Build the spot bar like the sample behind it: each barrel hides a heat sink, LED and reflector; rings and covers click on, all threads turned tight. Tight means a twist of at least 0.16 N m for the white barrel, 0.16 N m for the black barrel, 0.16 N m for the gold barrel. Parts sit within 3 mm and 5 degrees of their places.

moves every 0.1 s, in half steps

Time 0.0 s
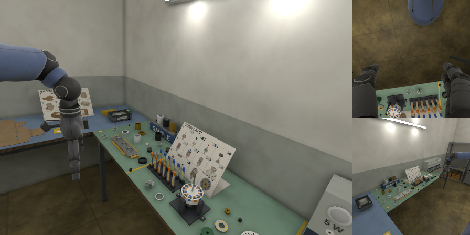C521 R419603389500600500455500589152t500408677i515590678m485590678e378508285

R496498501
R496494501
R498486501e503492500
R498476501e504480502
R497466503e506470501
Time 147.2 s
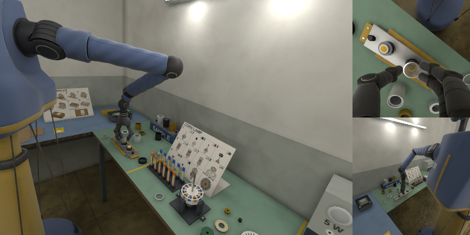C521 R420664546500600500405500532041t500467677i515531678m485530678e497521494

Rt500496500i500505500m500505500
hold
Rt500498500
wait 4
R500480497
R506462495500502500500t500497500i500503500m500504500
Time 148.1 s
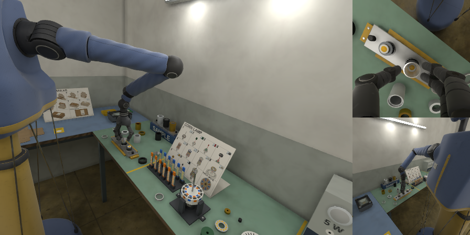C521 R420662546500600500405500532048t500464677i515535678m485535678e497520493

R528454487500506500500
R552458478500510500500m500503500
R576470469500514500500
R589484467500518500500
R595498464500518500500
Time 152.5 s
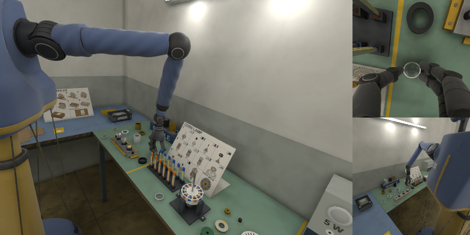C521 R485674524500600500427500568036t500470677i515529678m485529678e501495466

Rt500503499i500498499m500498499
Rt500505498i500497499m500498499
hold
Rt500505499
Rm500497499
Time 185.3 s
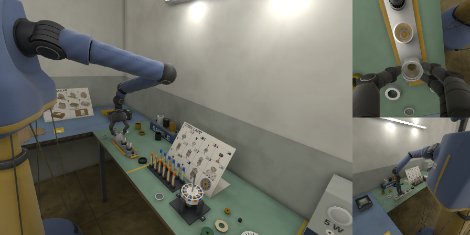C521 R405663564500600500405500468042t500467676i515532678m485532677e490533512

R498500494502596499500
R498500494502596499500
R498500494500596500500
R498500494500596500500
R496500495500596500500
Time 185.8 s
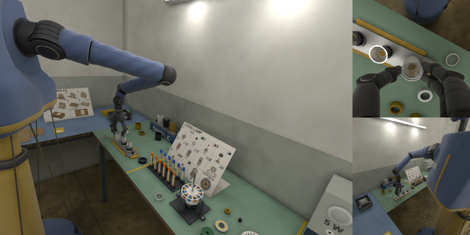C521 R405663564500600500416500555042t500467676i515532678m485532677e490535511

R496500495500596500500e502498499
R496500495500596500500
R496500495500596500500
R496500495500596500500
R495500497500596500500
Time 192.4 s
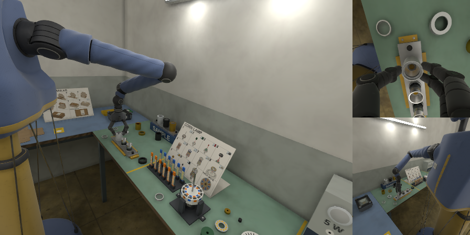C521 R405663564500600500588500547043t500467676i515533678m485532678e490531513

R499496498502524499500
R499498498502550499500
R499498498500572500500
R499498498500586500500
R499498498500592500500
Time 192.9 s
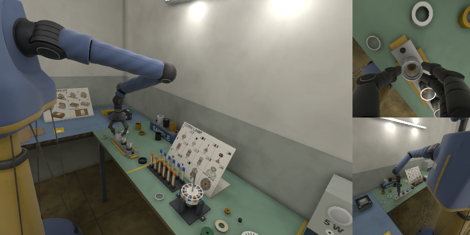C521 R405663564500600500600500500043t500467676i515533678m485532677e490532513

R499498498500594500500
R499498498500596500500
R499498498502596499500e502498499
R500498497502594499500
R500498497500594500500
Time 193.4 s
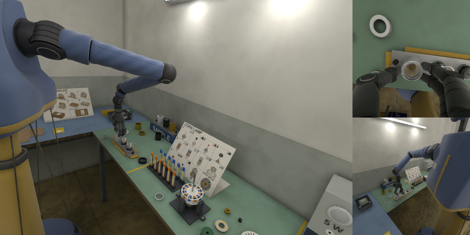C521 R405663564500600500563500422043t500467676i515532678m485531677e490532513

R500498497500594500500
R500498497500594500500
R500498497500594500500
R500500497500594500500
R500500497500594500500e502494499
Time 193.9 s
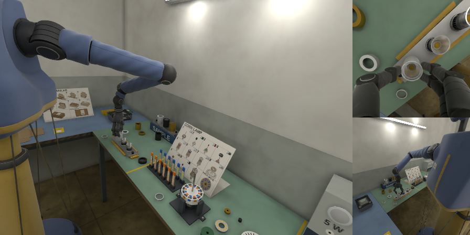C521 R405663564500600500479500402043t500467676i515532678m485531677e490534512

R502498496500596500500
R501500494500596500500
R501500494499594498500
R501500494499594498500
R499500496500594500500
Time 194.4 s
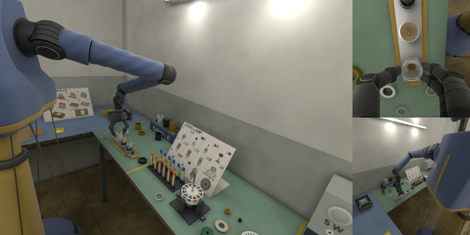C521 R405663564500600500411500455043t500467676i515532678m485532677e490534512

R498500494500594500500
R498500494500594500500
R498500494502594499500e503498495
R498500494502594499500
R498500494500594500500
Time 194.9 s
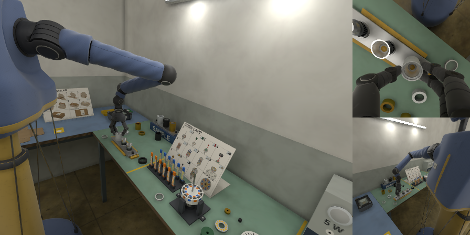C521 R405663564500600501408500540043t500467676i515532678m485532678e490534511

R498500494500594500500
R496500495500594500500
R496500495500594500500
R496500495500586500500e502498499
R496500495500570500500
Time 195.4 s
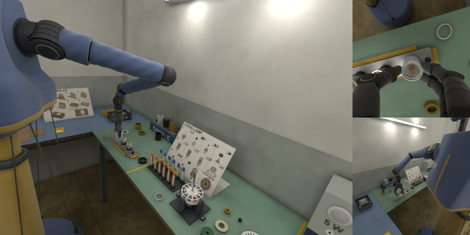C521 R405663564500600500471500596043t500467676i515533678m485532678e490535510

R497500497500554500500
R497502497500540500500
R497500497500526500500
R497500497
R499500498500506500500
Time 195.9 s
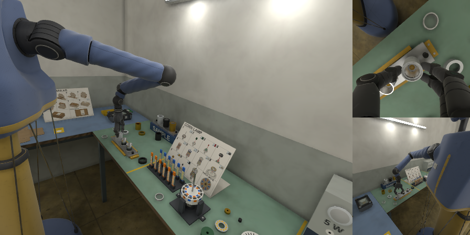C521 R405663563500600500501500600043t500467676i515532678m485533678e490536510

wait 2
Rt500515496i500490498m500487497
Rt500504499i500497499m500496499
Rt500499500i500501500m500501500
Rt500498500i500502500m500502500
R497500497t500497500i500503500m500503500
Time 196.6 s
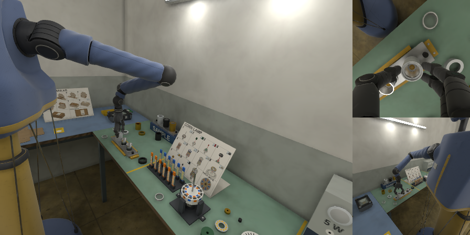C521 R405664563500600500502500600047t500465676i515534678m485535678e490536510

Rt500497500i500503500m500504500
Rt500497500i500503500m500503500
Rm500501500
hold
Rt500499500
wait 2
R499474498
R503452500500498500500t500495500i500505500m500504500
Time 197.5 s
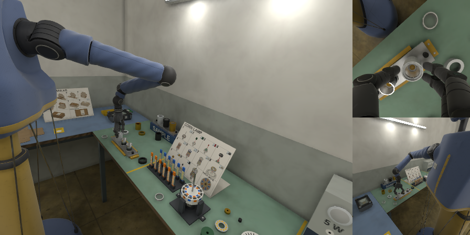C521 R405662563500600500503500600054t500461676i515538678m485538678e490535510

R517442505500492500500m500505500
R533446509500484500500
R557464516500476500500
R576484521499468498500
R583496523499466498500
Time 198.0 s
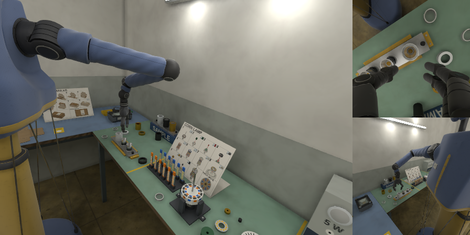C521 R417652567500600500485500599063t500456676i515542678m485542678e494526503

R581500524500466500500
R581502524500466500500
R581502524502464499500
R581502524502464499500
R580504523500464500500
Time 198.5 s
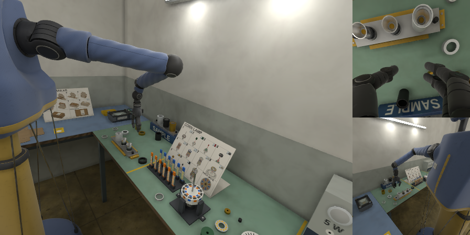C521 R440653575500600500453500589063t500456676i515542678m485542678e497519496

R581504524500466500500
R581504524502466499500
R580504523502464499500
R580504523502464499500
R580504523502466499500
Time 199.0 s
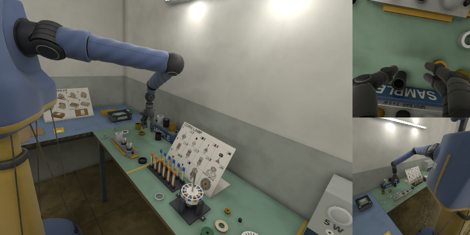C521 R462655582499600500427500568063t500456676i515542678m485542678e498517493

R577506522502468499500
R566506518500472497500
R554506516500476497500
R537506511502482499500
R525508505502488499500e497504513
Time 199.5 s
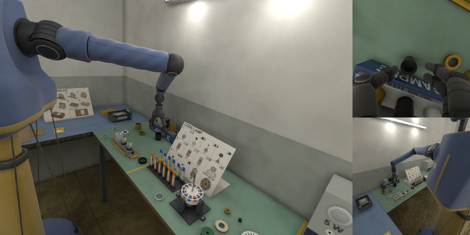C521 R479658587500600500412500548063t500456676i515542678m485542678e498518493

R513508503
R503506500
R497504497
R496500498500500500500
hold
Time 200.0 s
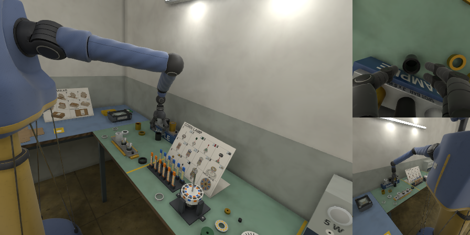C521 R481660588500600500411500546063t500456676i515542678m485542678e497518494

R499496498
hold
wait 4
R497508497
R499522496
R499528496
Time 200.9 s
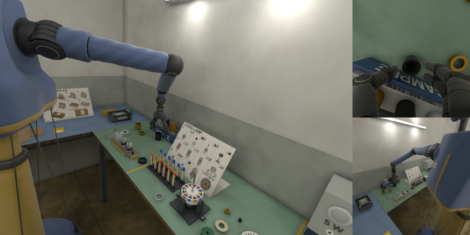C521 R481663588500600500411500546063t500456676i515542678m485542678e497519495

R500524497
R499518498
R499512498
hold
hold
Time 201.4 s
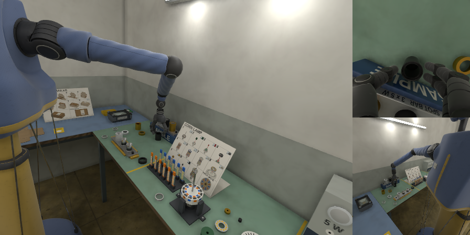C521 R481668588500600500411500546063t500456676i515542678m485542678e497521497

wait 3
Rt500505500i500495500m500495500
hold
Rt500505500i500495500m500495500
Rt500505500i500495500m500495500
Rt500505500i500495500m500495500
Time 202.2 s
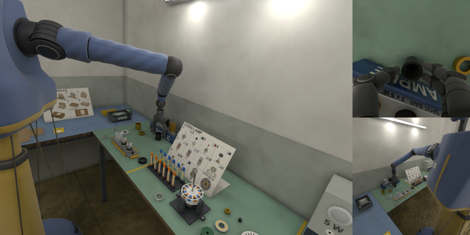C521 R481668588500600500411500546052t500462676i515537678m485537678e497521497

Rt500505500i500495500m500495500
Rt500505500i500495500m500495500
Rt500503499i500497499m500498499
Rt500510497i500492498m500492498
Rt500518494i500487496m500487496
Rt500519494i500486496m500486496
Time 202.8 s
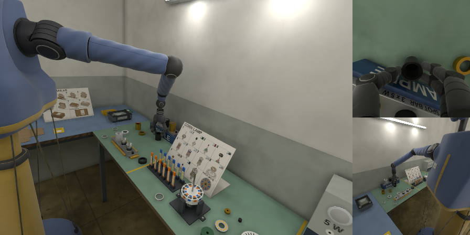C521 R481668588500600500411500546044t500466676i515533678m485533678e497521497

Rt500519494i500485496m500485496
Rt500519495m500485497
hold
hold
R493484495500496500500
R485470491500492500500
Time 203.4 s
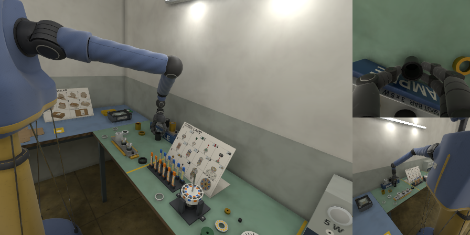C521 R481667587500600500411500545043t500467676i515533678m485533678e497521496

R469466484500482500500
R455468477500470500500
R449470472500464500500
R448474470500464500500
R448476470500464500500
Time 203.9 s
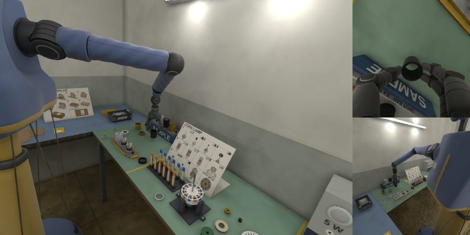C521 R470660582500600500402500520043t500467676i515533678m485533678e498516492

R446478472498464501500
R447478473498464501500
R447478473500464500500
R448478470500464500500
R448478470498464501500
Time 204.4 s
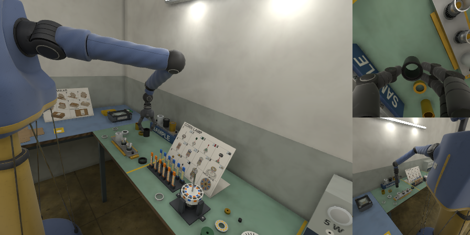C521 R457654574501600501401501486043t500467676i515533678m485533678e499514489

R446478472498464501500
R446478472500464500500
R446478472500464500500
R446478472498464501500
R449480472498464501500
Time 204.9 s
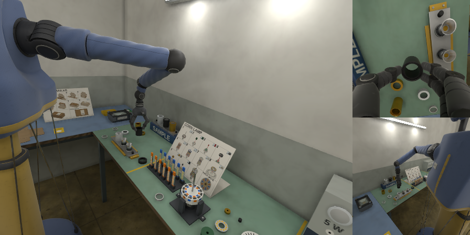C521 R442649567500600500411500454043t500467676i515533678m485533678e499513488

R447482473500464500500
R446484472500464500500
R446484469498464501500
R448486470498466501500
R446488472500466500500
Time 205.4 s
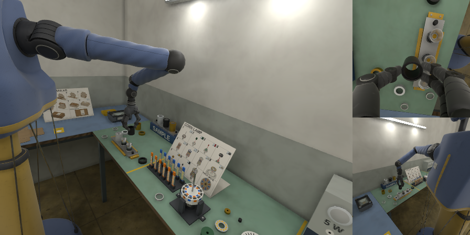C521 R429646559500600500432500427043t500467676i515533678m485533678e499514489

R446492472499464498500
R446496472497464500500
R447500473498464501500
R453504474500466500500e497510515
R458506477500472500500e497506518
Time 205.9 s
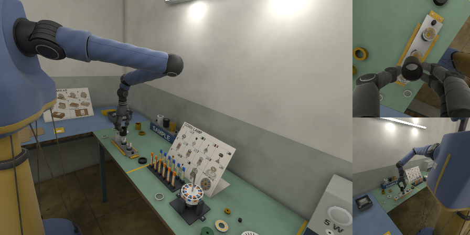C521 R415646552500600500460500408043t500467676i515533678m485533678e497519495

R466506484500480500500e496510514
R480508488498488501500
R492508493
R497504497
hold
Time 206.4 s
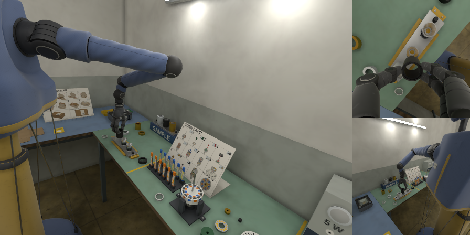C521 R411648550500600500470500405043t500467676i515533678m485533678e496521497

hold
hold
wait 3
R511496494
R522498490
R531498488
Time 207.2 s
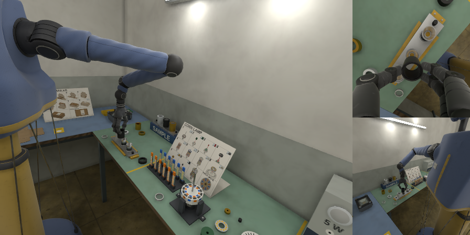C521 R414648549500600500469500405043t500467676i515533678m485533678e497519495

R533500486
R524502488
R514506491
R505516496502498499500
R500526500
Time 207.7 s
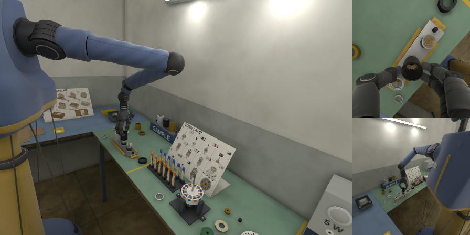C521 R420652547500600500470500405043t500467676i515533678m485533678e498516490

R497532500
R497534497
R497530497
R500526497
R499518498
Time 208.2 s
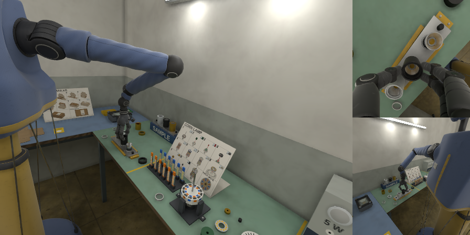C521 R420661547500600500470500405043t500467676i515533678m485533678e498520493

R497512497
hold
hold
R499498498
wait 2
R499498498500526500500
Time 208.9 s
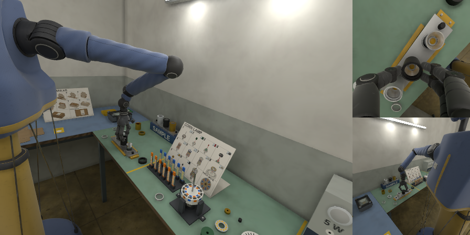C521 R420662547500600500470500405043t500467676i515533678m485533678e497521493

R499498498500554500500
R499498498500576500500
R499498496502588499500
R499498496502594499500
R497498497500596500500
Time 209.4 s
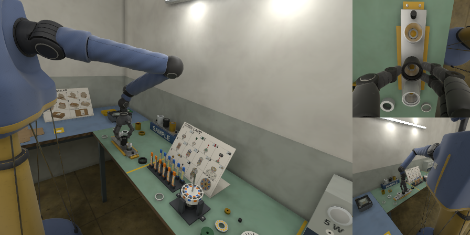C521 R420662547500600500416500446043t500467676i515533678m485533678e497521493

R497500497500596500500
R497500497500596500500
R496500495500596500500
R496500495502596499500
R495500497502596499500
